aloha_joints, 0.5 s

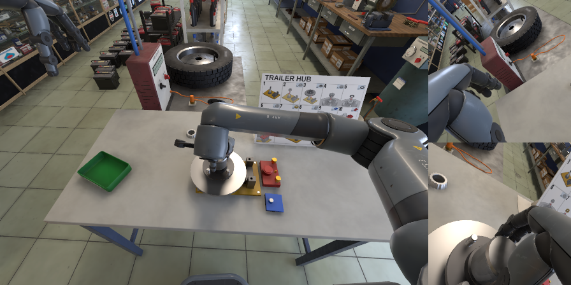R joints 66 43 -67 111 -140 99 -80, 489 -31 985, 0 1 -100, 91 -41 -1, 67, tips 16 5 124, 27 88 125, 6 88 125, -13 40 67. L joints 50 82 -10 120 81 -97 45, 530 297 1316, 0 0 -100, -100 0 0, 96, tips 17 13 122, 29 -106 123, 6 -107 125, -18 -107 121. Torso joints 727. Head -2 49. Camera 129 -3 1479, 66 -2 -75, -4 -100 0
[0.875, 1.423, -0.172, 2.086, 1.412, -1.699, 0.777, 1.00, 0.017, 0.013, 0.122, 0.029, -0.106, 0.123, 0.006, -0.107, 0.125, -0.018, -0.107, 0.121, 1.146, 0.746, -1.169, 1.939, -2.437, 1.720, -1.391, 0.69, 0.016, 0.005, 0.124, 0.027, 0.088, 0.125, 0.006, 0.088, 0.125, -0.013, 0.040, 0.067, 0.727, -0.037, 0.851]

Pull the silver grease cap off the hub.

[0.874, 1.423, -0.171, 2.087, 1.412, -1.699, 0.778, 1.00, 0.017, 0.013, 0.122, 0.029, -0.106, 0.123, 0.006, -0.107, 0.125, -0.018, -0.107, 0.121, 1.144, 0.748, -1.167, 1.941, -2.437, 1.719, -1.393, 0.57, 0.016, 0.010, 0.124, 0.027, 0.081, 0.125, 0.006, 0.080, 0.125, -0.013, 0.041, 0.066, 0.727, -0.037, 0.850]
